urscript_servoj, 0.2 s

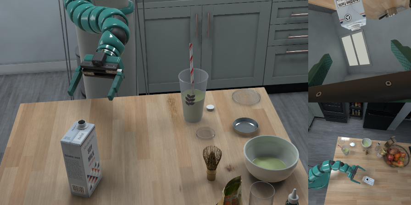R joints -65 14 26 14 -22 -22 63, 844 13 259, 88 -34 -33, 37 93 4, 110. Torso joints 847. Camera 1893 148 928, -83 3 -56, 6 100 -4
servoj([-1.1287, 0.2526, 0.4554, 0.2371, -0.3927, -0.3872, 1.1007])
rq_move(0)
set_torso([0.847])

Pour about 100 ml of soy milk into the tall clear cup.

servoj([-1.1497, 0.2633, 0.4509, 0.2205, -0.4263, -0.3846, 1.0786])
